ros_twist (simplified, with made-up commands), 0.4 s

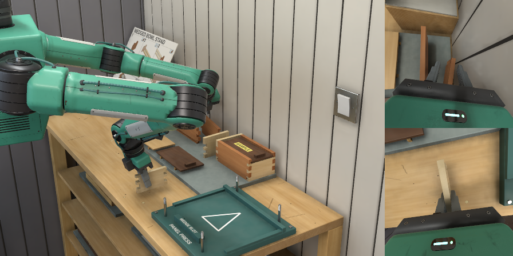R 427 -19 42, 26 6 -96, 19 -98 -1, 11. L 762 339 110, 10 61 -79, 99 -1 12, 43. Base. Camera 46 -1525 861, 31 87 -38, 94 -35 -2

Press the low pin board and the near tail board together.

right_twist: {linear: {x: 0.000, y: 0.000, z: 0.000}, angular: {x: 0.00, y: 0.00, z: 0.00}}
right_gripper: {position: 0.000}
left_twist: {linear: {x: 0.010, y: -0.001, z: -0.090}, angular: {x: 0.01, y: -0.01, z: 0.00}}
left_gripper: {position: 0.043}
cmd_vel: {linear: {x: 0.000, y: 0.000}, angular: {z: 0.000}}
